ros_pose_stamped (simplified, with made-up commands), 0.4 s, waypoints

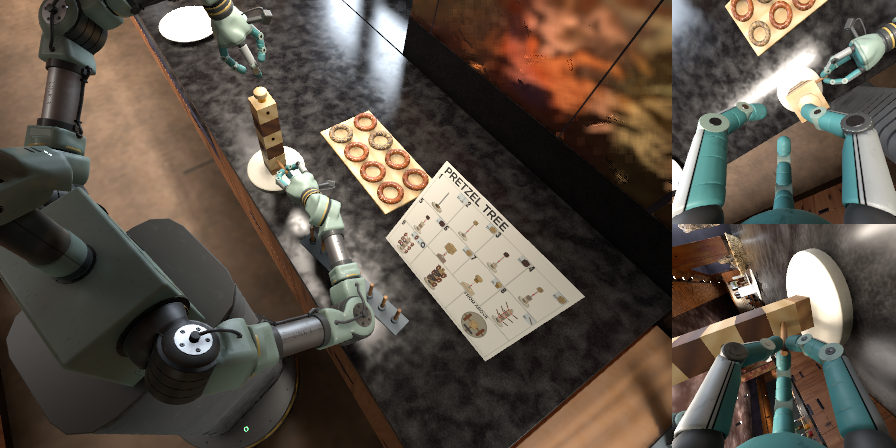R 540 110 1001, 26 91 -32, -74 -3 -67, 6, tips 0 -10 146, 9 6 146, -11 6 146. L 584 237 1277, 23 -15 -96, -36 -93 6, 45, tips 0 31 147, 26 -15 146, -26 -15 147. Base. Camera 130 -457 1888, 37 33 -87, 68 -74 1
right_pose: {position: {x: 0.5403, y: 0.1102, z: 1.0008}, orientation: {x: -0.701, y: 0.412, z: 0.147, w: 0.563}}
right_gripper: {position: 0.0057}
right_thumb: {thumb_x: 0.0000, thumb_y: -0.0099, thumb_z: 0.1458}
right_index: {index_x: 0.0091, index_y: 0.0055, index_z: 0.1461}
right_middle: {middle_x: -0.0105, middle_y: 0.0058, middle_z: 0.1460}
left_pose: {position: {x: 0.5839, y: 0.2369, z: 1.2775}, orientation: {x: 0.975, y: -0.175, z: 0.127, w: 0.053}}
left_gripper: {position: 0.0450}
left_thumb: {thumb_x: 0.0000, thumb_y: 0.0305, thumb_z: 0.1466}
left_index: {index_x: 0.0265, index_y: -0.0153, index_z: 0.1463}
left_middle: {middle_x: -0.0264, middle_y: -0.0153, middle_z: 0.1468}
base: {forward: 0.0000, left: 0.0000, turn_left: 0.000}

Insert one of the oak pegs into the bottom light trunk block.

right_pose: {position: {x: 0.5425, y: 0.1187, z: 0.9977}, orientation: {x: -0.701, y: 0.412, z: 0.147, w: 0.563}}
right_gripper: {position: 0.0000}
right_thumb: {thumb_x: 0.0000, thumb_y: -0.0049, thumb_z: 0.1438}
right_index: {index_x: 0.0019, index_y: 0.0022, index_z: 0.1423}
right_middle: {middle_x: -0.0015, middle_y: 0.0018, middle_z: 0.1410}
left_pose: {position: {x: 0.5840, y: 0.2369, z: 1.2774}, orientation: {x: 0.975, y: -0.175, z: 0.127, w: 0.053}}
left_gripper: {position: 0.0452}
left_thumb: {thumb_x: 0.0000, thumb_y: 0.0308, thumb_z: 0.1466}
left_index: {index_x: 0.0264, index_y: -0.0153, index_z: 0.1462}
left_middle: {middle_x: -0.0262, middle_y: -0.0153, middle_z: 0.1469}
base: {forward: 0.0001, left: -0.0001, turn_left: 0.000}
